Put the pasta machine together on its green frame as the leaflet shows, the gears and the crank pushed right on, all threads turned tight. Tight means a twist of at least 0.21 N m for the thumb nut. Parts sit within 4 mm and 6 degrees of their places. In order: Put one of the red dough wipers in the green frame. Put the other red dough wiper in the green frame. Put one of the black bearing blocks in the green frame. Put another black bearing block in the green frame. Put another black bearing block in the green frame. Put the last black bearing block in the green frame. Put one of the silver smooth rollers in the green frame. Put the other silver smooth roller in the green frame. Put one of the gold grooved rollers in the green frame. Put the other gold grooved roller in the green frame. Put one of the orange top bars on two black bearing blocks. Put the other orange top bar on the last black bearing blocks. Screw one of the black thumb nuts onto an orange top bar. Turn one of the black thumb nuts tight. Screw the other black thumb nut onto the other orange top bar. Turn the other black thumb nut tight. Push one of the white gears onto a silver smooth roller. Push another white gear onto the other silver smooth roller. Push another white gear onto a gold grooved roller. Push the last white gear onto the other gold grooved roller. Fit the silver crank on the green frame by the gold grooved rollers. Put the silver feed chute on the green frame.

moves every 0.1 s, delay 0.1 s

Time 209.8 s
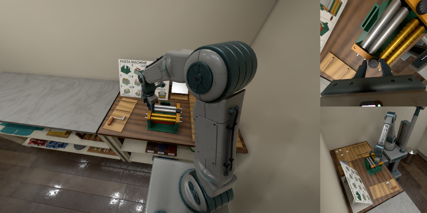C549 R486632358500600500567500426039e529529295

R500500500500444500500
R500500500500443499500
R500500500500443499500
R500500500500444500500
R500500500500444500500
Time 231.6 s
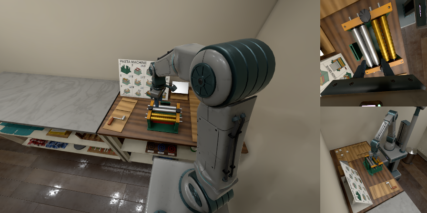C549 R502625363500600500458500409044e530526290

R550504516500510500500
R550505516500510500500
R550505516500510500500e514503512
R551504516500510499500
R551504516500509499500
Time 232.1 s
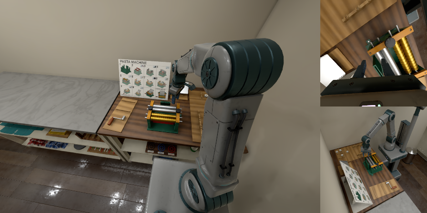C549 R532628372500600499441499419044e538528296

R550505516500509500500
R550505516500510500500
R551505515500510500500
R550506515500510500500
R549508515501510500500
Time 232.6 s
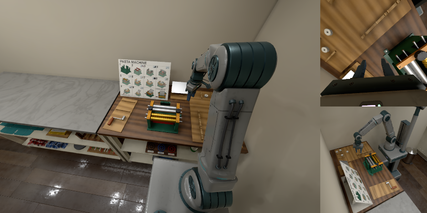C549 R559630380500600499427499431044e545532305

R549512516501510499500
R549515515500510499500
R547518515500510500500
R546521514500510500500
R545524514501510500500
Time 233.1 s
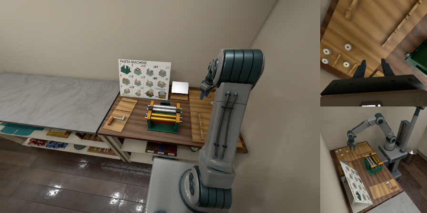C549 R584638388500600499416499446044e554542318

R543527513501509500500
R538526512500508500500
R533523510500508499500
R524517508501506499500
R516511505501504500500
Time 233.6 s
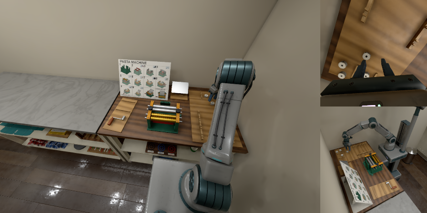C549 R603650394500600499409499459044e563553327

R509506503
R505503501
hold
hold
hold
